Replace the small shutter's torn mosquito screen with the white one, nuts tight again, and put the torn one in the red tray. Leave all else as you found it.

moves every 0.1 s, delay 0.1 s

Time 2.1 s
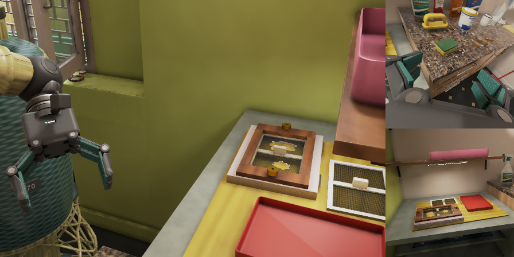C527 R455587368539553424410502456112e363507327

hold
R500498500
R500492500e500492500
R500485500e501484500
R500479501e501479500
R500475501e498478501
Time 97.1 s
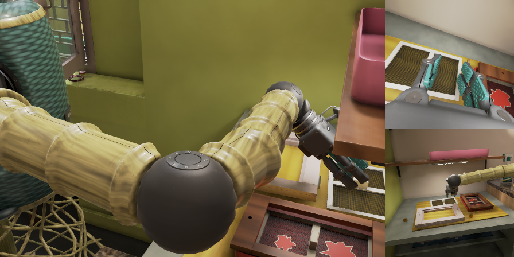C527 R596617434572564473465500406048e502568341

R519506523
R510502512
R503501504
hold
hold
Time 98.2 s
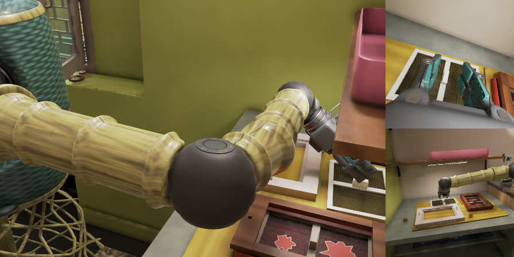C527 R604620444573563474466500406048e509569352

R504508499500500500494
R508515498500499500500
R507518499
R503514500
R500507501
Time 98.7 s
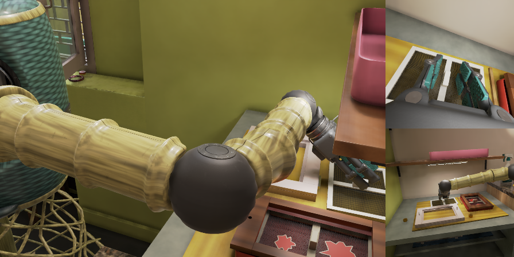C527 R607626443573563474467500406042e509572352

hold
hold
R500500500500500500460
R500500500500500500460
R500500500500500500461
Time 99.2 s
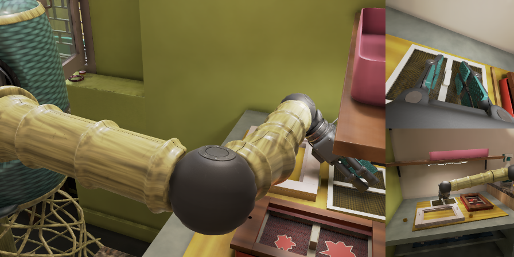C527 R607627443573563474467500406030e509573352

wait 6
R500499501
hold
R500499502
hold
hold
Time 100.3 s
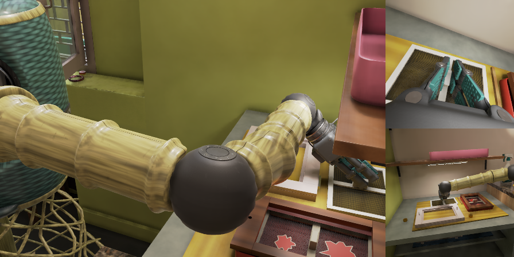C527 R607627444573563474467500406012e509573353

hold
R500485500
R499471500
R496464502
R492469506
R484479513
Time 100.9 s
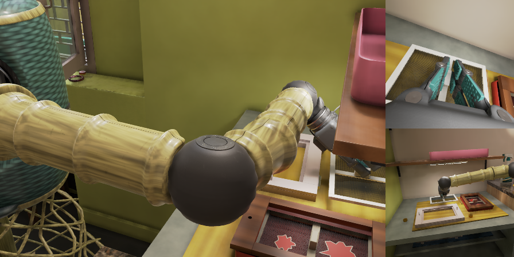C527 R606616444573563475467500405012e509566352

R473490521e503497506
R463496528e505501510
R457499532500501500500e507500514
R455499533e508500516
R455499534e510502521
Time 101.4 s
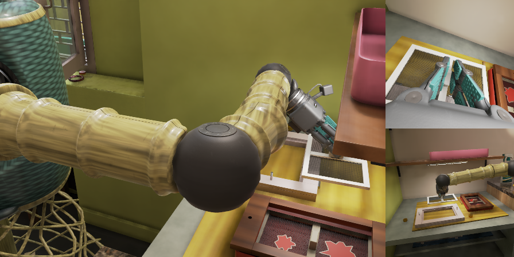C527 R590612455573563474467500406012e511565356

R455501534e510502523
R457502533
R463506528
R471506522500501501500e508493520
R482516513e505490514
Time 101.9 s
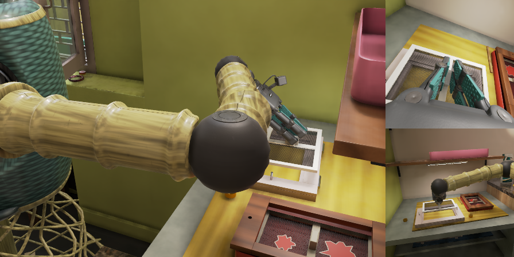C527 R567613472573563474467500406012e515566367

R493520507e504496509
R498516502
hold
hold
hold
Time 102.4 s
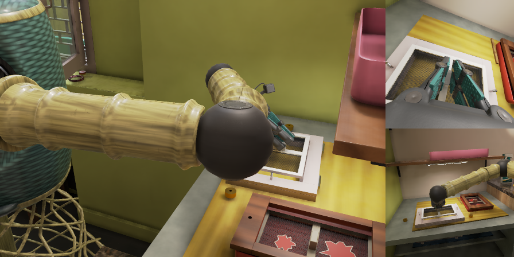C527 R563620475572564473466499406012e517564371

hold
R500500499
R500501499
R501503499500499499500
R501504499
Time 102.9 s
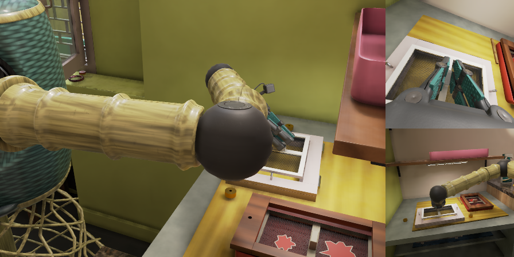C527 R563620475573563474466500406012e517565371

R500505500
R500506500
R500507500
R500506500
hold
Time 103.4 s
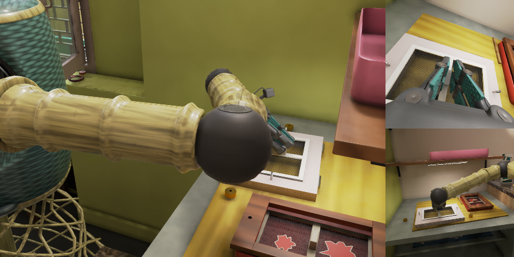C527 R563623475573563474467500406012e517566371

hold
hold
R499501500499500500530
hold
hold
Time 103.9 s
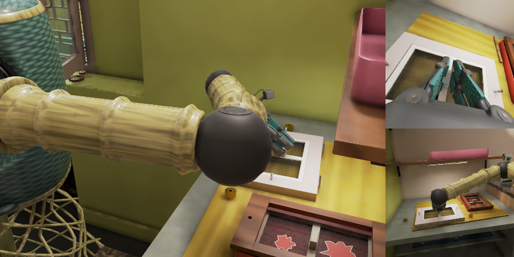C527 R563624475573563474467500406019e517566371

R500499501
hold
hold
R500500500
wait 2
R500486498
R499474495
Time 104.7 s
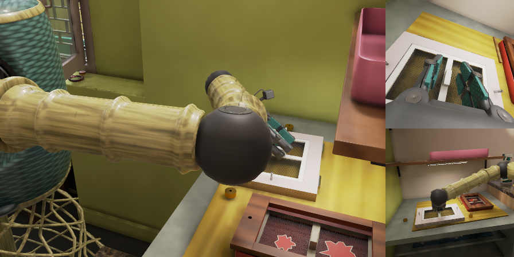C527 R563624475573563474467499406042e517566371

R497475484
R496486471500501500503
R496495457
R495498450501501501503
R494498447
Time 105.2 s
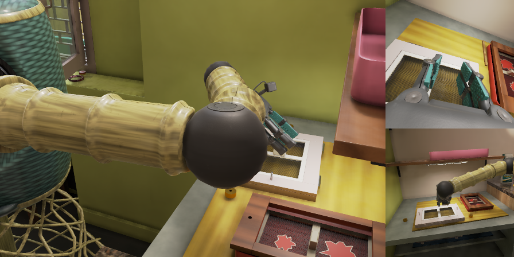C527 R562615463573563473466499406045e512561359

R494499446e469503448
R494500445
R494501444500501501500
R494500444
R493501445500501501503
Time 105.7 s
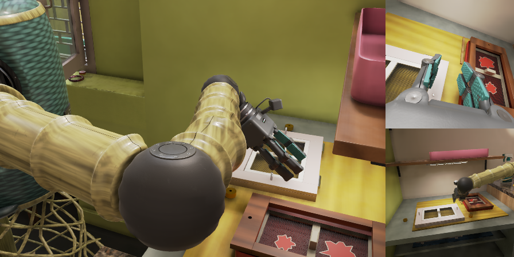C527 R559615433572564474465500406048e495561331

R494501445
R494502445500501501500e455506461
R493503445e452508462
R493503446500501500500
R493502446500501500500
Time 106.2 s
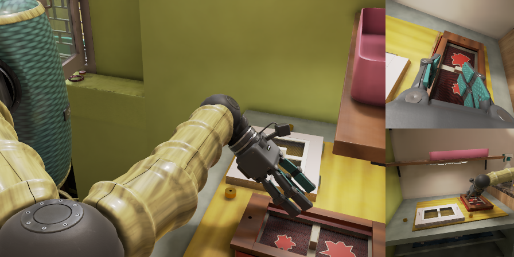C527 R555616404571565473464500407051e470563308

R494502448500501501500
R495501456500501501500
R496501467
R498501482
hold
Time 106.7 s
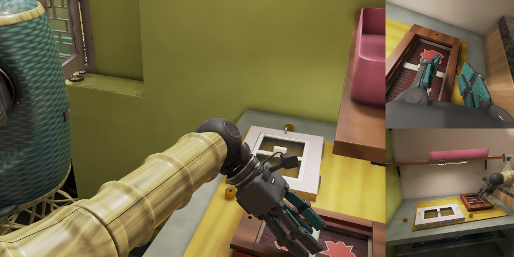C527 R553617379570566472463500407051e446565294

hold
hold
R504506499500501500494
R508512498
R507514499500500500500
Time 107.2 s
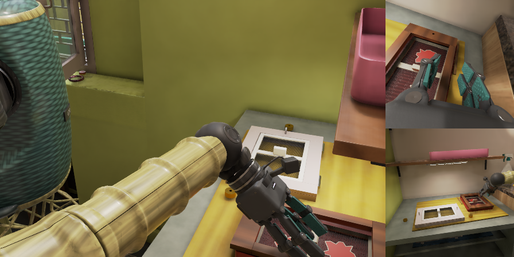C527 R554619377570566472462500407045e446566294

R503511501
R500506501
hold
R500500501
R500500501500500500460
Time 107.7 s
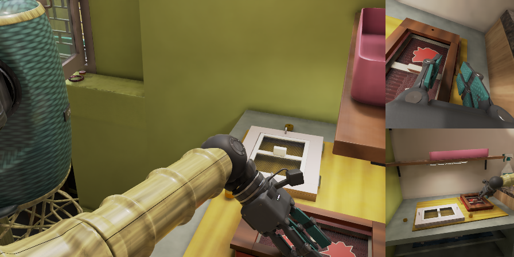C527 R555623377570566472462500407045e447566295

R500500501500500500460
R500500500500500500460
R499499499
hold
hold
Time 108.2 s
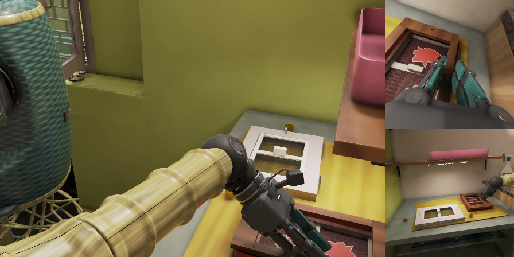C527 R555623376570566472462500407022e447566295

hold
hold
R500499501
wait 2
R500486502500499500500
R501475506500497500500
R504476516500493500500
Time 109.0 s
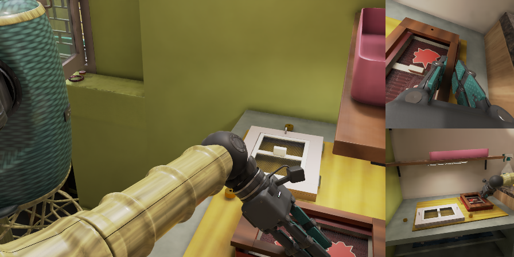C527 R555620377570566473464500407022e447566295

R507486526500488499500e507499504
R510494533500484499500e509501505
R510499536501482500500e508500503
R510499538501481500500
R510499539501481499500
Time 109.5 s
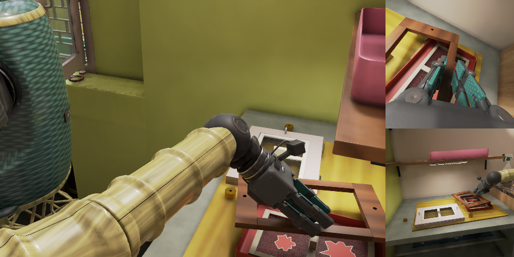C527 R560615392574566491489499401022e450565296

R510501539501481500500
R510501538501481500500
R510500539501481500500
R510500539500481500500
R510500539500481500500e518500511
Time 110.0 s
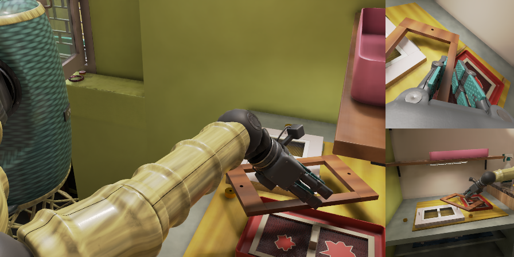C527 R565615413573566518524500403022e458562301

R510500538501481500500
R510501538501481500500
R510500538501481500500
R510500539501481500500
R510499539501481500500
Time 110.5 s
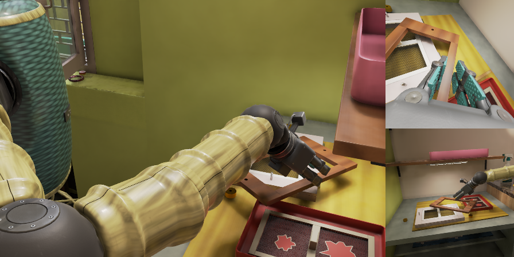C527 R570616433562566542556500417022e469560308

R509500538501481500500
R509500538500481500500e524495520
R510500538500481500500
R510501538501482500500
R509501536501482500500
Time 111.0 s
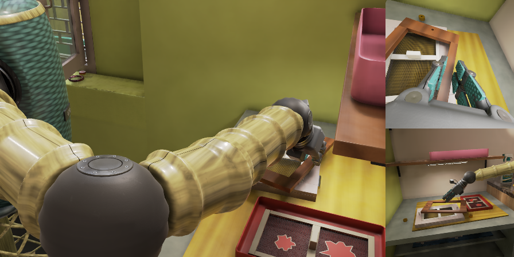C527 R576616456541566563583500445022e485556322

R508500534500483500500
R507499529500485500500
R505500524501488500500
R503499514501494500500
R500499505
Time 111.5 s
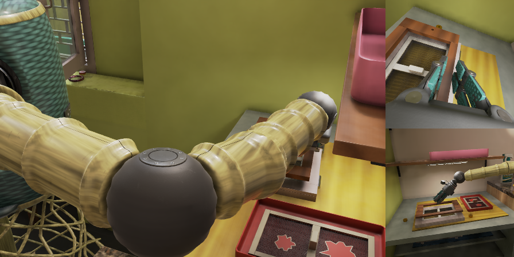C527 R580616469525566571594500466022e495562332

hold
hold
R500500501
R500500501500499501500
R500499499
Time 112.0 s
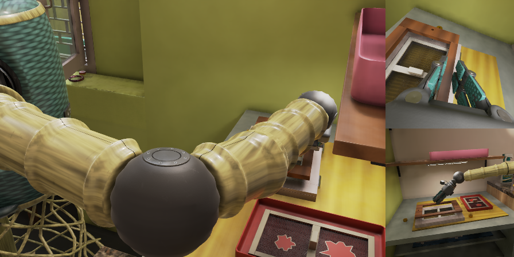C527 R580616470525566571594500466022e495562332

R500500498
R500502498
R500504500
R500504501
R499505501
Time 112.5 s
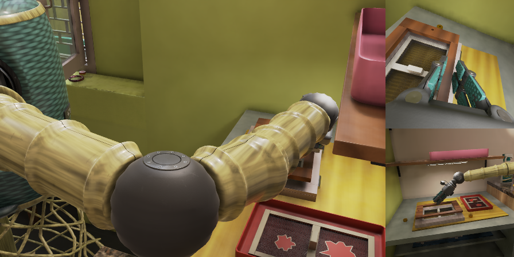C527 R580618469525566571594500467022e495563332

R499504500500501500500
hold
hold
hold
R500492501
R500487501
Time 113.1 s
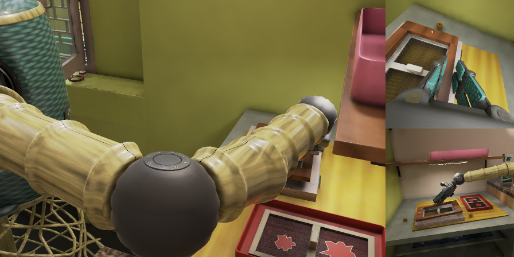C527 R580619469525566571594500466022e495563332

R499490501
hold
R500500500
hold
hold
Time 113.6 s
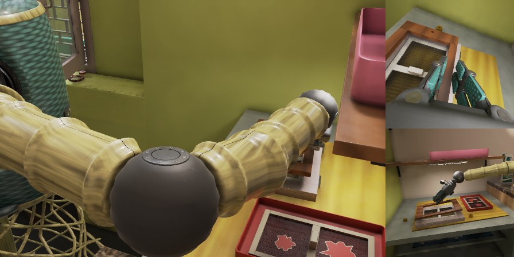C527 R580616469525566571594500466022e495561332

R499500500503500500500
R499502499506500499500
R500504499
R500504499
R500504501
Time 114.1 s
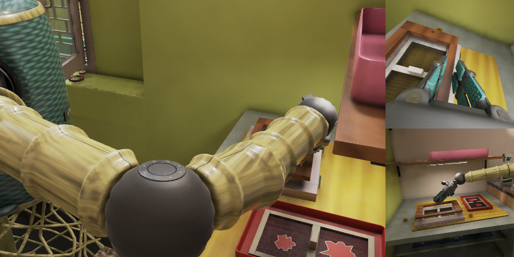C527 R580617469526562574594501466022e494565330

R499504501
R499503500
R500501500501500500500
hold
R500499500
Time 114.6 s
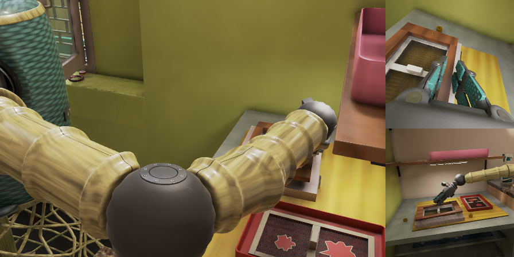C527 R580619469526562574594501466022e494566330

R499498500
R499493500
R499489501
R500491501
hold
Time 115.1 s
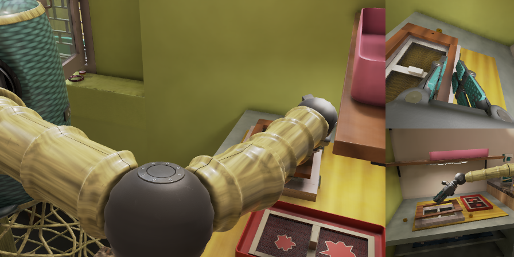C527 R580616469526562574594501467022e494565330

R500499500
hold
hold
R499500500502500500500
R498502500504500499500
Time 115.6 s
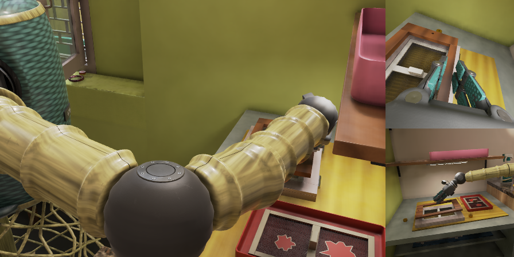C527 R580616469526561575594501467022e493565330

R498504499
R499505500
R500505501
R499505501
hold
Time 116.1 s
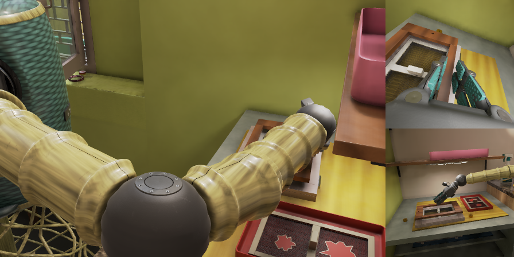C527 R579618469527559576594501467022e493568329

hold
hold
R500504501
R500508501
R500510500
R500508500
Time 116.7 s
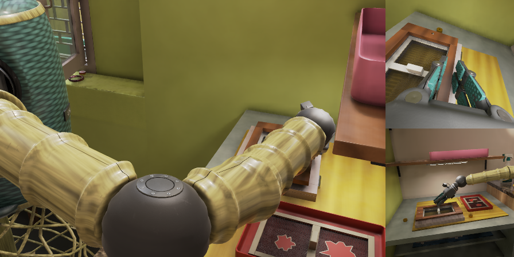C527 R579621469527559576594501467022e493569329

hold
R500501501
hold
hold
R499500500500500500523
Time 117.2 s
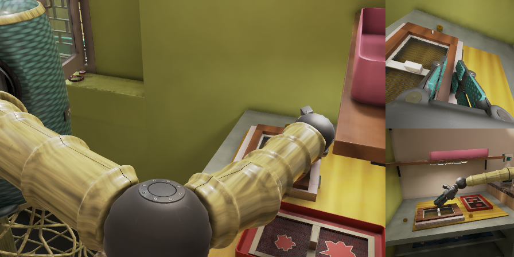C527 R579623469526559577594501467022e493570329

hold
hold
hold
hold
hold
R500486503499500500500
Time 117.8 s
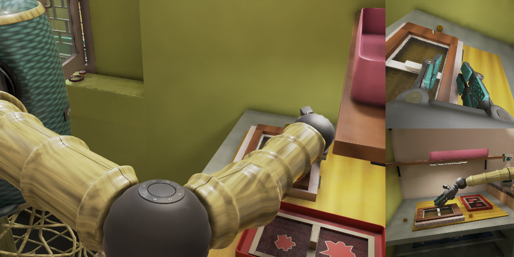C527 R579623469526558577594501467046e493570329

R500474507497499500500
R501475518492498501500
R501487530486497502500
R502495539483496502500e530468546
R501499543481495502500e532470555
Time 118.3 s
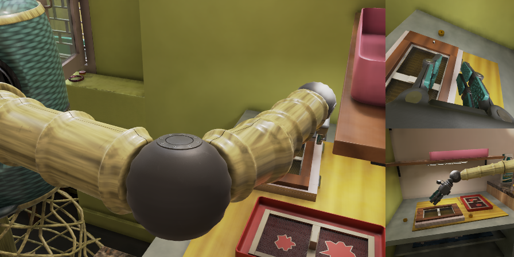C527 R580614478523569568595498470046e499560337

R501500543480495503500
R501501543480496503497
R501504544480495503500
R501506543480495504500
R501507544481494504500
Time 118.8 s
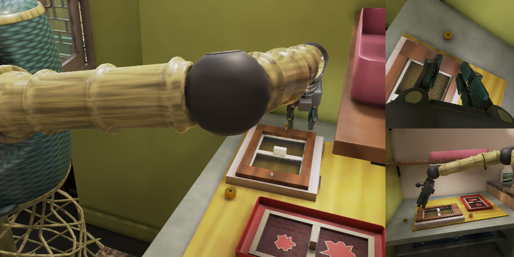C527 R580616501513590541598495481042e514545369

R501508544481494504500
R501509544481494504500
R501510542482495505500
R501509534485495504500
R500506526488496503500
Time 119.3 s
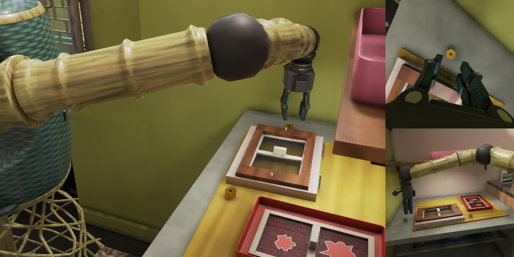C527 R581621525501600506600500494042e521542418

R500503514493498501500
hold
hold
hold
hold
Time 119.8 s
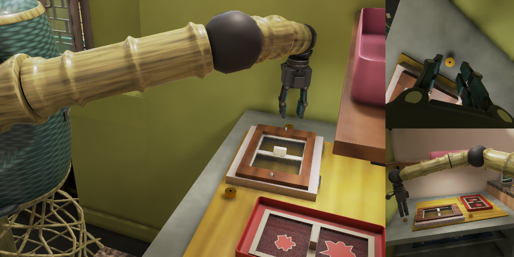C527 R581622528500600500600500496042e521542426

hold
R500500498
hold
hold
hold
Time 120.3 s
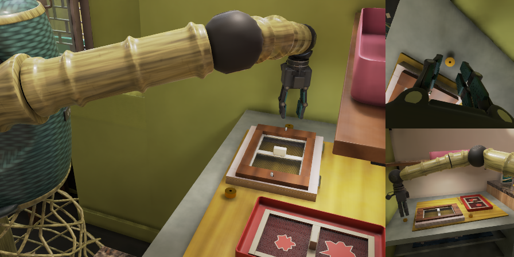C527 R581622528500600500600500496042e521542426

R500509500
R500519501
R500524501
R500522501
R499518500
R499514500
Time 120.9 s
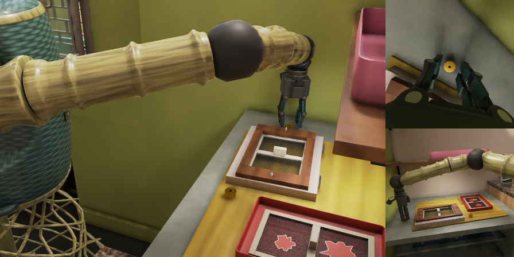C527 R581631528500600500600500496043e522547427

R500508500
hold
hold
R499500500500500500471
hold
